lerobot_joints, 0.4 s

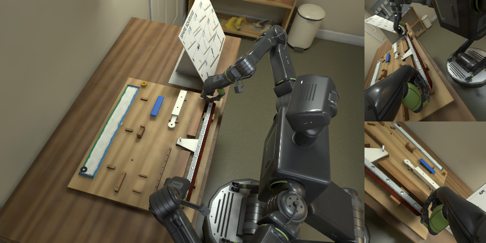R joints 130 66 -97 138 -91 81 -114, 357 -197 41, 0 1 -100, 99 14 0, 0, tips 17 40 105, 20 51 107, 7 44 68, -10 41 61, -22 41 55. L joints 103 70 -78 107 129 -91 -45, 356 261 41, -4 6 -100, 3 100 6, 0, tips 17 -39 107, 19 -52 108, 7 -43 74, -10 -40 66, -21 -39 59. Torso joints 199. Base. Camera 289 621 945, 13 -59 -79, -96 -27 4
{"right_j1.pos": 129.5, "right_j2.pos": 65.9, "right_j3.pos": -97.4, "right_j4.pos": 138.0, "right_j5.pos": -91.1, "right_j6.pos": 80.8, "right_j7.pos": -114.3, "right_grip.pos": 0, "right_thumb_x.pos": 16.8, "right_thumb_y.pos": 39.7, "right_thumb_z.pos": 105.4, "right_index_x.pos": 19.7, "right_index_y.pos": 51.2, "right_index_z.pos": 107.2, "right_middle_x.pos": 6.8, "right_middle_y.pos": 43.6, "right_middle_z.pos": 67.7, "right_ring_x.pos": -10.2, "right_ring_y.pos": 41.0, "right_ring_z.pos": 60.7, "right_little_x.pos": -21.7, "right_little_y.pos": 40.6, "right_little_z.pos": 54.9, "left_j1.pos": 102.8, "left_j2.pos": 70.1, "left_j3.pos": -77.7, "left_j4.pos": 107.2, "left_j5.pos": 129.1, "left_j6.pos": -90.9, "left_j7.pos": -45.1, "left_grip.pos": 0, "left_thumb_x.pos": 17.3, "left_thumb_y.pos": -39.5, "left_thumb_z.pos": 107.2, "left_index_x.pos": 19.0, "left_index_y.pos": -51.7, "left_index_z.pos": 108.4, "left_middle_x.pos": 6.6, "left_middle_y.pos": -43.2, "left_middle_z.pos": 73.7, "left_ring_x.pos": -9.5, "left_ring_y.pos": -40.4, "left_ring_z.pos": 65.7, "left_little_x.pos": -21.4, "left_little_y.pos": -39.3, "left_little_z.pos": 59.2, "t1.pos": 198.9, "forward.pos": 0.0, "left.pos": 0.0, "turn_left.pos": 0.0}

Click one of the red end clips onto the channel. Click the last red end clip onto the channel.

{"right_j1.pos": 127.8, "right_j2.pos": 66.6, "right_j3.pos": -98.3, "right_j4.pos": 139.4, "right_j5.pos": -93.6, "right_j6.pos": 79.8, "right_j7.pos": -113.3, "right_grip.pos": 0, "right_thumb_x.pos": 18.3, "right_thumb_y.pos": 49.8, "right_thumb_z.pos": 100.3, "right_index_x.pos": 21.3, "right_index_y.pos": 42.6, "right_index_z.pos": 101.9, "right_middle_x.pos": 6.8, "right_middle_y.pos": 43.6, "right_middle_z.pos": 67.8, "right_ring_x.pos": -10.3, "right_ring_y.pos": 41.0, "right_ring_z.pos": 60.7, "right_little_x.pos": -21.4, "right_little_y.pos": 40.6, "right_little_z.pos": 54.9, "left_j1.pos": 101.1, "left_j2.pos": 70.8, "left_j3.pos": -78.1, "left_j4.pos": 108.2, "left_j5.pos": 128.1, "left_j6.pos": -89.4, "left_j7.pos": -46.0, "left_grip.pos": 0, "left_thumb_x.pos": 19.3, "left_thumb_y.pos": -52.3, "left_thumb_z.pos": 98.6, "left_index_x.pos": 21.9, "left_index_y.pos": -38.9, "left_index_z.pos": 99.8, "left_middle_x.pos": 6.6, "left_middle_y.pos": -43.2, "left_middle_z.pos": 70.7, "left_ring_x.pos": -9.5, "left_ring_y.pos": -40.4, "left_ring_z.pos": 62.7, "left_little_x.pos": -21.4, "left_little_y.pos": -39.3, "left_little_z.pos": 57.2, "t1.pos": 198.6, "forward.pos": 0.0, "left.pos": 0.0, "turn_left.pos": 0.0}
